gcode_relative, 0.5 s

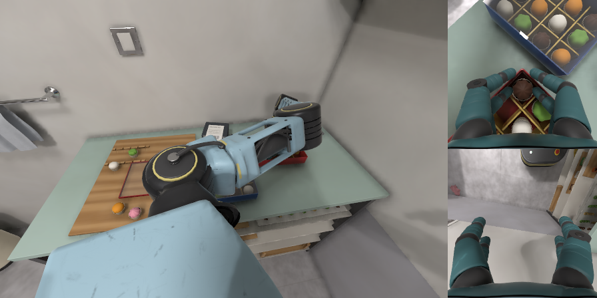R 484 -204 244, 0 0 -100, 0 100 0, 112, tips 19 -66 131, 19 66 131, -19 66 131, -19 -66 131. L 405 473 54, -47 -28 -84, -51 86 0, 20, tips 19 19 129, 19 -17 129, -19 -24 131, -19 25 131. Base. Head 70 44. Camera 83 77 560, 25 67 -70, 94 -35 0

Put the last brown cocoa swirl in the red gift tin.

T2 G91 G1 X-0.4 Y-0.8 Z-2.7 A0.0 B0.0 C0.0 S39.1
T2 M100 (thumb) 0.0 10.4 2.2
T2 M100 (index) 0.0 -11.4 2.2
T2 M100 (middle) 0.0 -12.5 2.4
T2 M100 (ring) 0.0 11.8 2.1
